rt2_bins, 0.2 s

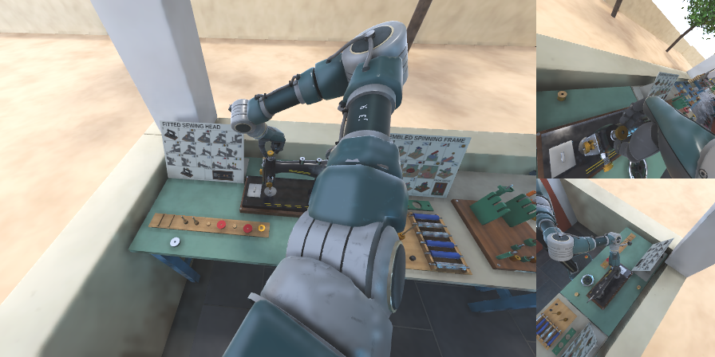R 381 -524 307, -1 0 -100, -36 -93 0, 30, tips 16 24 125, 24 69 125, 6 70 126, -10 41 58, -22 41 53. Base. Head -57 50. Camera 95 -70 796, 35 -53 -77, -84 -55 0

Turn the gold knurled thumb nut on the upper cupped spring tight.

0 129 128 128 127 127 198 170 128 128 128 128 128 128 128 128 128 128 128 127 128 127 129 128 128 128 128 128
